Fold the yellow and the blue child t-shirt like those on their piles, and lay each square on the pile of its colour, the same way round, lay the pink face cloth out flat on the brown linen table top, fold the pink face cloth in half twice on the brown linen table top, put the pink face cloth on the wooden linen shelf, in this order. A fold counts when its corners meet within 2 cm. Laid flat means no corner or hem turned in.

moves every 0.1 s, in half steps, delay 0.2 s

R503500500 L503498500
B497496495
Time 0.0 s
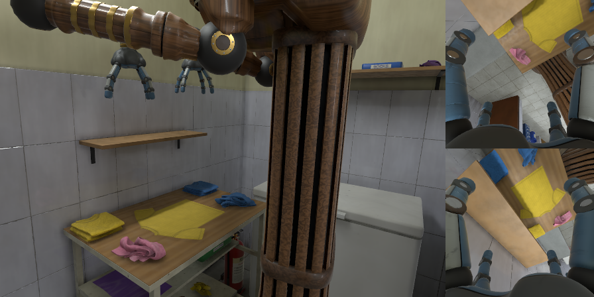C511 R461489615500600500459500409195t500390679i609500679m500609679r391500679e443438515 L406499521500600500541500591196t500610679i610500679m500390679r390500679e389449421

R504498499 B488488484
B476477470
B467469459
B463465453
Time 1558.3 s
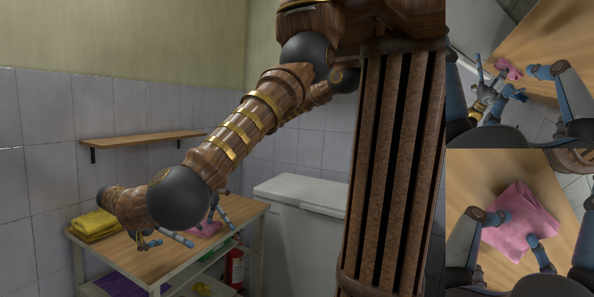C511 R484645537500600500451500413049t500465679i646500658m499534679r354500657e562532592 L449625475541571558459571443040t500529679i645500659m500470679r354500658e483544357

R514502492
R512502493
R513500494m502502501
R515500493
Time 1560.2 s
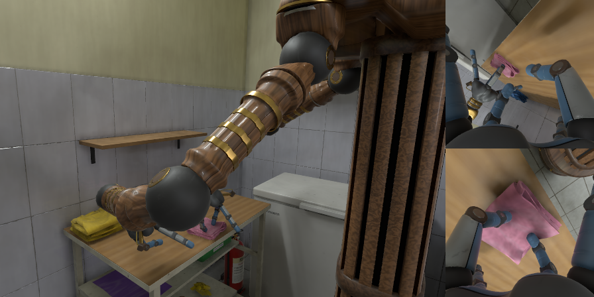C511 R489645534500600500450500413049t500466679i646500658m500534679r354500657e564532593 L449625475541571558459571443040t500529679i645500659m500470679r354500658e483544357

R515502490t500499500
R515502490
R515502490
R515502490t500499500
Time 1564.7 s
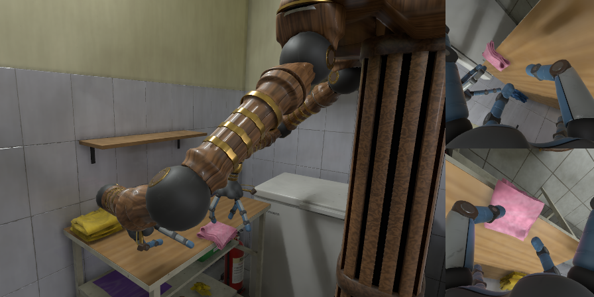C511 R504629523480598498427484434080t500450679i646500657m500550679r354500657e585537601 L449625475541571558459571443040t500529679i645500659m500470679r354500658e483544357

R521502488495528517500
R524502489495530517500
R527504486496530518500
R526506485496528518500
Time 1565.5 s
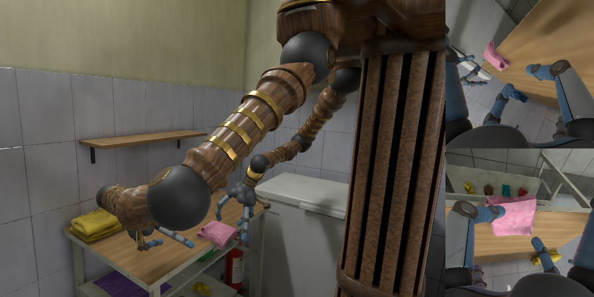C511 R513630517456590506413459473080t500450679i646500657m500550679r354500657e611556592 L449625475541571558459571443040t500529679i645500659m500470679r354500658e483544357

R521510491496530518500
R517510492496528518500
R512512493495528517500
R509512495495528517500
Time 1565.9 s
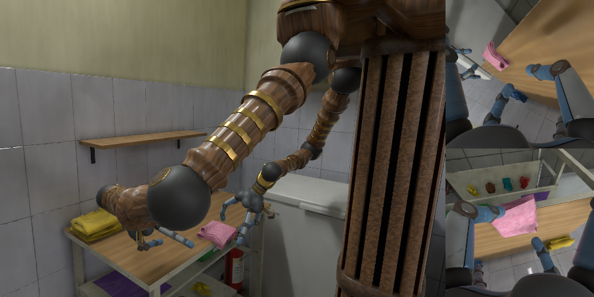C511 R516632515446583514416447494080t500450679i646500657m500550679r354500657e621564585 L449625475541571558459571443040t500529679i645500659m500470679r354500658e483544357

R506514498497526515500
R504518499497526515500
R503522500497524515500e501516476
R501526502497522515500e477504493
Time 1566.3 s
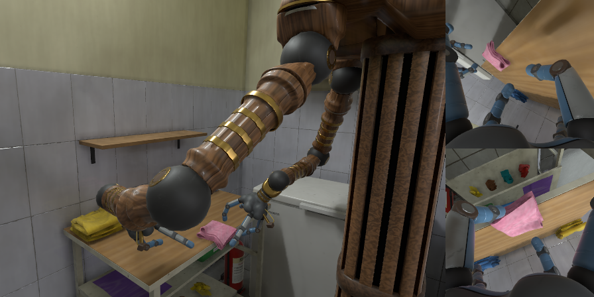C511 R517636515441577523423437513080t500450679i646500657m500550679r354500657e627570577 L449625475541571558459571443040t500529679i645500659m500470679r354500658e483544357

R500528503497522512500e462500500
R498528504497520512500e462502497
R498526501497518512500e470506491
R498524501497516510500e479508486
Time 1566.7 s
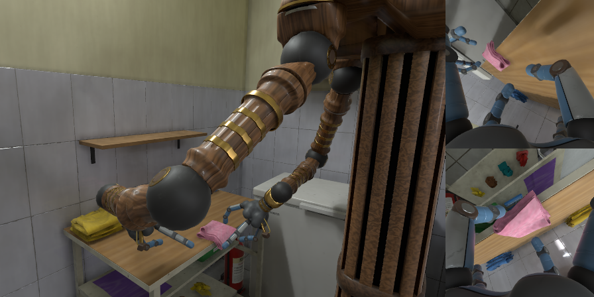C511 R516642516438572531434430527080t500450679i646500657m500550679r354500657e621571576 L449625475541571558459571443040t500529679i645500659m500470679r354500658e483544357

R498520501499514508500e485510484
R500512503499510506500e491506489
hold
R503500500
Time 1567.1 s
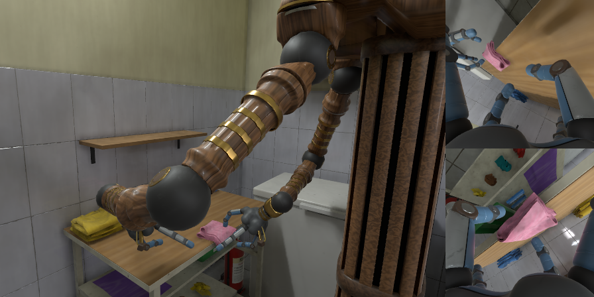C511 R515646516437568537442427535080t500450679i646500657m500550679r354500657e617572573 L449625475541571558459571443040t500529679i645500659m500470679r354500658e483544357

hold
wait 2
R502500499501500502500t500495500m500504500
R500500500502500503500t500490500m500510500e487498506
R500502500501500504500e479494509
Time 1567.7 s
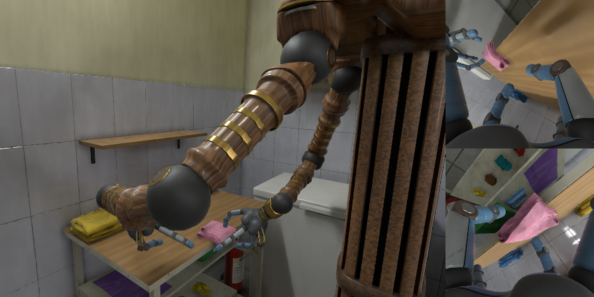C511 R515646516437568538442426534081t500450679i646500657m500550679r354500657e617573572 L449625475541571558459571443040t500529679i645500659m500470679r354500658e483544357

R500502500502500506500e481494508
R500502500504498505500e479494506
R500502503504498505500e478494507
R498502501503500508500e478494505
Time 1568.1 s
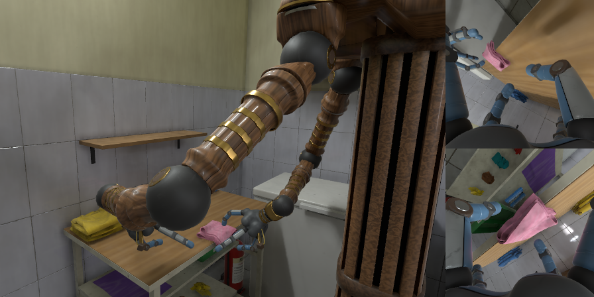C511 R515647516434565538444424533099t500441679i646500657m500559679r354500657e613571574 L449625475541571558459571443040t500529679i645500659m500470679r354500658e483544357

R497502500503500508500e478496502
R496502501505500506500e478498502
R496504501505498506500e480498501
R494504502503498508500e482498499
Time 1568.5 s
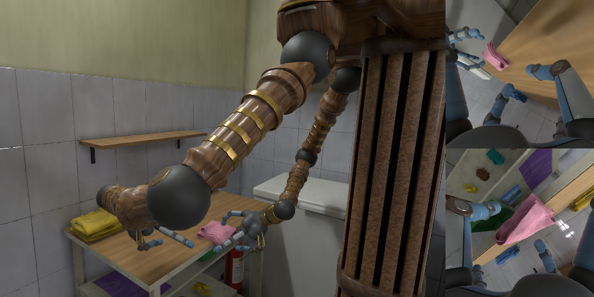C511 R514648516431560540448420530100t500440679i646500657m500560679r354500657e608570575 L449625475541571558459571443040t500529679i645500659m500470679r354500658e483544357

R495504504503500508500
R494504505503500508500
R489502506505498506500
R486502508505500506500
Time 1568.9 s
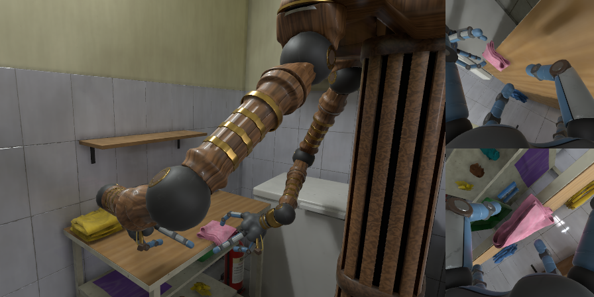C511 R512648517427555541452416527100t500440679i646500657m500560679r354500657e606571574 L449625475541571558459571443040t500529679i645500659m500470679r354500658e483544357

R482502509503500508500
R482502509503498508500
R483502511
R485500510501500502500
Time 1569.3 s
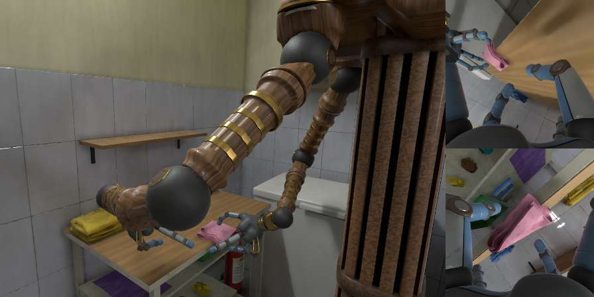C511 R507649519425550543457413524100t500440679i646500657m500560679r354500657e604571573 L449625475541571558459571443040t500529679i645500659m500470679r354500658e483544357

R486498511
R487498510
R489498509
R491498507
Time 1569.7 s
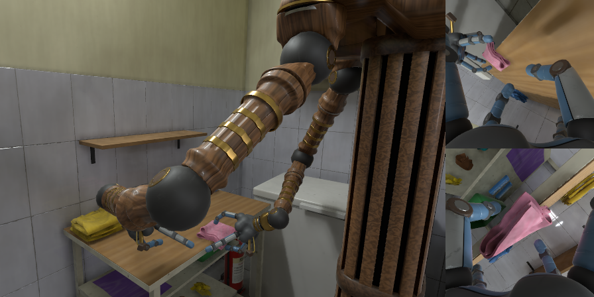C511 R503649521424549543457413524100t500440679i646500657m500560679r354500657e603571573 L449625475541571558459571443040t500529679i645500659m500470679r354500658e483544357

R492498506
hold
R501498502
hold
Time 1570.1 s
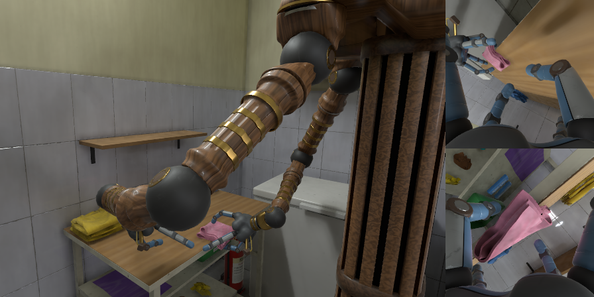C511 R501649522424549543457413524100t500440679i646500657m500560679r354500657e603571573 L449625475541571558459571443040t500529679i645500659m500470679r354500658e483544357

hold
R504498499500500503500t500503500m500497500
R509496498t500508500m500491500
R509494498t500512500m500488500
R507494499t500512500m500488500
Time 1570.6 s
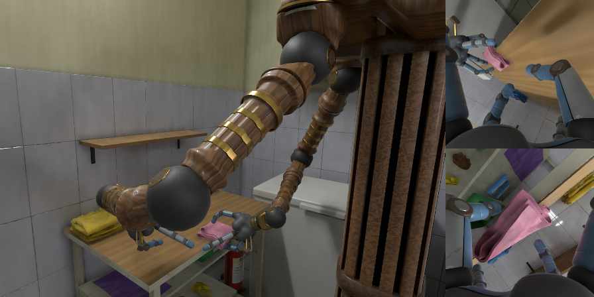C511 R502649522424548543458412524094t500443679i646500657m500557679r354500657e603571573 L449625475541571558459571443040t500529679i645500659m500470679r354500658e483544357

R504492499t500512500m500488500e494496502
R504492499t500512500m500487500e494496502
R506492498t500502500m500498500e497498502
R508492497t500504499i498500502m500493498r503500503
